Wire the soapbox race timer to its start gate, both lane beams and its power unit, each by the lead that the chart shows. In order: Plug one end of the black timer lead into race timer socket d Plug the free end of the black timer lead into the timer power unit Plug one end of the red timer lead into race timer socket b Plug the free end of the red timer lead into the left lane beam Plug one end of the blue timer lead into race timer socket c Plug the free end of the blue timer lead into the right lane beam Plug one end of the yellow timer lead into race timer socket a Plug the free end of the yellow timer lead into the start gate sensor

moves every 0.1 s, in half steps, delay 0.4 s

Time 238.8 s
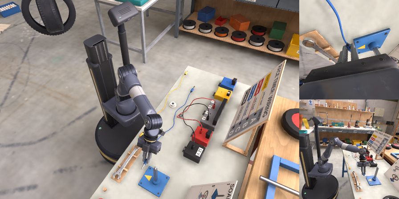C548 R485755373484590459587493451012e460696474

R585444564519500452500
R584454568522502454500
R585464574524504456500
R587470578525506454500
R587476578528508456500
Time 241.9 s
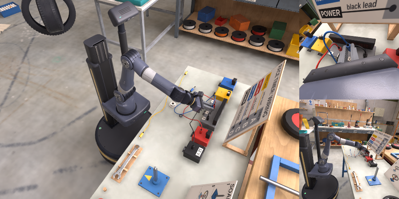C548 R579740445587550498498500400012e464689497

hold
R500504500
hold
hold
R500514500
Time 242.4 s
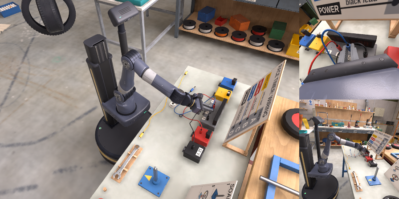C548 R580745445587550498498500400012e465689496

R500528500
R500538500
R500538500
R500534500
hold
hold
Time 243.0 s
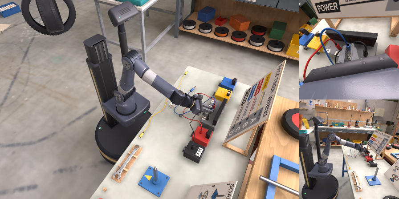C548 R579747445587550498498500400012e466689496

hold
R500512500
R500508500
R500502500
R500496500
hold
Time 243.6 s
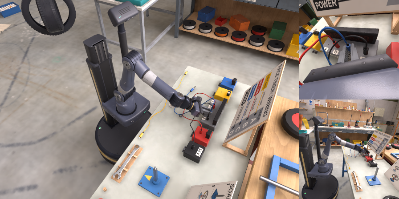C548 R579750445588548498498500400012e467690495

hold
R500496500500500500515
hold
hold
hold
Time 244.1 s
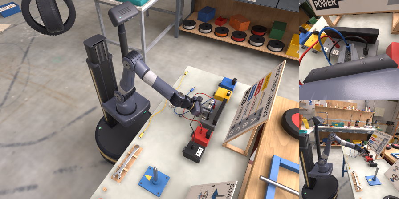C548 R580750445586550498498500400012e467690495

R496498499500500500503
R484488501
R469478503503502500500
R453464504509510504500
R445456505518518510500
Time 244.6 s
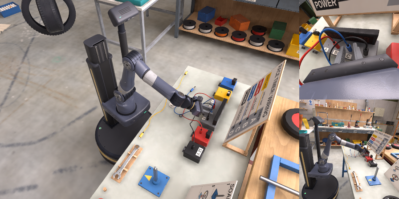C548 R580750445586550498498500400027e467690495

R445456508525526513500
R453462511531532515500
R459464517535534517500
R458462525536536518500
R463464532536538518500
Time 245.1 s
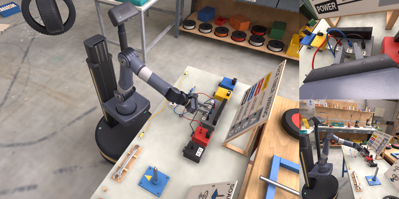C548 R571743446584553496491507401030e459687501

R470470543536538518500
R479476551538538519500
R487482557538538519500
R494488561538538519500
R498494562538538519500
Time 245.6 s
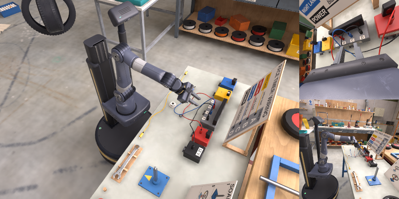C548 R559733452572568489457532416030e450684509

R502500560538538519500
R505504562539538518500
R506508561537536516500
R508512562536536518500
R509518560538538519500
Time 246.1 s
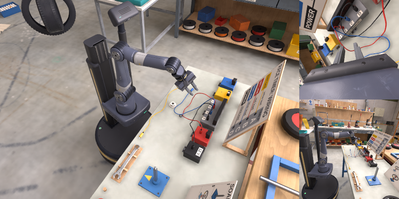C548 R556728467555583493425545451030e449684511

R509522557539538518500
R507528553539538518500
R507532549537538516500
R508538545536536518500
R507544542538536519500
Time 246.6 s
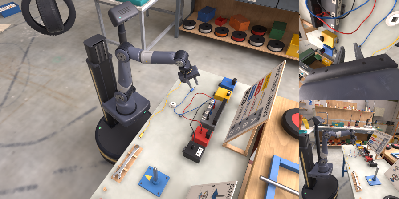C548 R558731484539592507408539497030e456685510

R506548533536536518500
R503550524531532515500
R500542514520520509500
R500534507511510505500
R499520504504504501500
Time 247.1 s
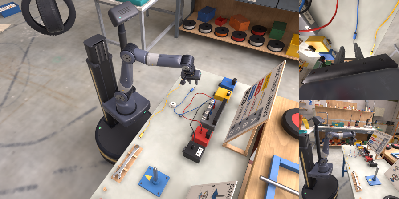C548 R560741498528592528410516540030e463687508

R499510502
hold
hold
hold
hold
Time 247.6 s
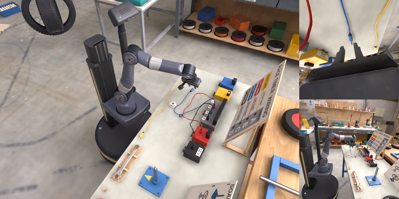C548 R561752501526589538417500556030e466688507

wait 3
R498510503500504500491
R499524509500508500500
R497542515500512500500
R497550515500512500500
R498542510500508500500
R498524503
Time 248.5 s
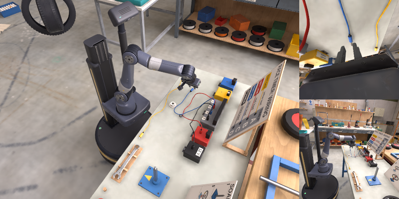C548 R561754502527589538418500558021e466688507

R498514499
R498510499
hold
R500504500500500500479
hold
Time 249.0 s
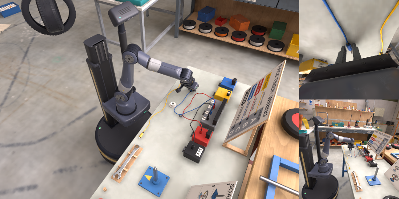C548 R561764505529589536423500563021e466687508

hold
hold
hold
hold
hold
hold
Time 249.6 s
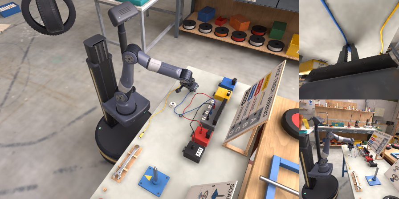C548 R560764505529589536423500563013e466687508

R501488498496500499500
R504472498490502498500
R506454499473502496500
R510448497459504496500
R519442497449502496500
R528442495445500495500
R532444496443498497500
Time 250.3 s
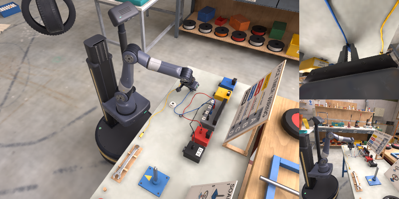C548 R561761505530590533423503564012e465687509

R537448496445494498500
R546454498444492500500
R550460501446488501500
R554466503446486504500
R557472506447484507500
